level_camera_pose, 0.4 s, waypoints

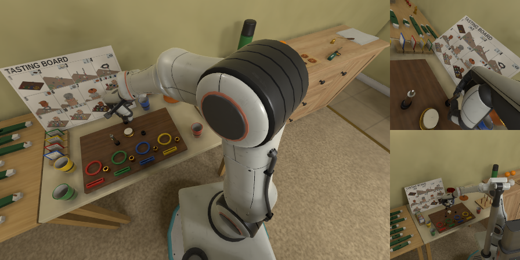R -336 561 465, -6 100 5, -83 -8 55, 0, tips 25 51 154, 26 79 156, 9 64 89, -15 61 80, -31 60 72. Base. Camera 614, 0 82 57, 100 0 0
R416640366494600505417492555000t500500500i500500500m500500500r500500500l500500500 B500500500

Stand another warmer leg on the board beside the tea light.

R416641366494600505417492555003t500497500i500502500m500499501l501500500
